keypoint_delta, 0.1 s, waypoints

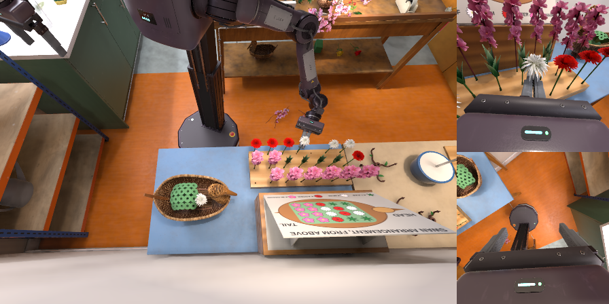R -530 423 505, -1 100 0, -92 -1 39, 110. L 317 863 384, -37 31 -88, -92 1 39, 2. Base. Camera 960, -2 92 38, 100 2 0

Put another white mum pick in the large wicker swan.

R500500500500500499500500499 L500499501504497496496498500 B500500500
